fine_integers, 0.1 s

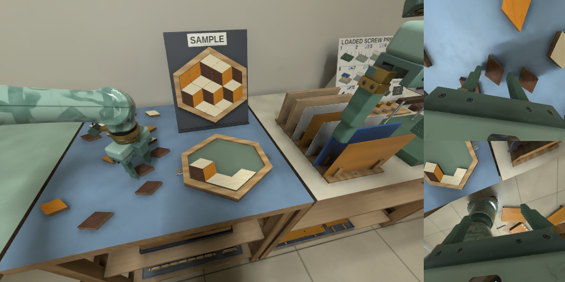R 379 -256 280, 0 0 -100, 0 -100 0, 110. L 549 190 24, -1 1 -100, 91 -42 -1, 55. Base. Camera 222 -6 421, 73 -5 -68, -7 -100 0
37889,-25641,27972,31413,7,-26,11000,54880,19027,2440,-26389,-16772,-38,5514,0,0,0

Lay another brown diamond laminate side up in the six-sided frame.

37880,-25645,27979,31413,6,-14,11000,54909,19030,2112,-26399,-16779,-50,5514,-2,14,3
